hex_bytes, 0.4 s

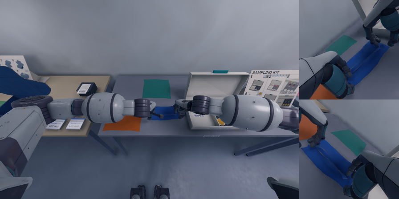R 208 622 385, 2 100 -7, -22 7 97, 32, tips 21 32 153, 30 84 155, 6 85 154. L 7 618 368, -1 100 -6, -23 -6 -97, 22, tips 21 -37 153, 30 -79 154, 6 -79 154. Base. Head 0 50. Camera 673, 0 77 64, 100 0 0

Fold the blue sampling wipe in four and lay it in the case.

8048007F87FF7FC7C8B228017CE8007FF8277F38008278007F08017ED800800800C778008358008007CE8008017CF7FD800800800800800
